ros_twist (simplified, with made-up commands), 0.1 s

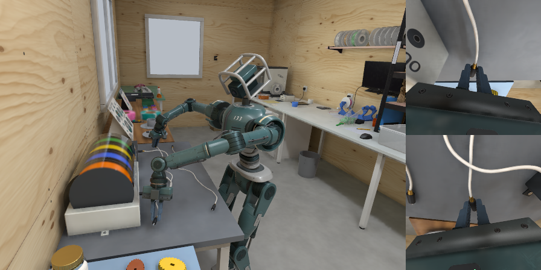R 386 -492 51, 12 -35 -93, 94 34 0, 15. L 646 258 45, 22 30 -93, -80 60 0, 15. Base. Camera 915 1056 664, -48 -82 -31, -87 50 3

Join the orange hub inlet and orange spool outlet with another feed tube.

right_twist: {linear: {x: 0.059, y: 0.063, z: 0.076}, angular: {x: 0.00, y: -0.01, z: 0.85}}
right_gripper: {position: 0.000}
left_twist: {linear: {x: -0.003, y: -0.012, z: 0.045}, angular: {x: 0.01, y: 0.00, z: -1.02}}
left_gripper: {position: 0.000}
cmd_vel: {linear: {x: 0.000, y: 0.000}, angular: {z: 0.00}}
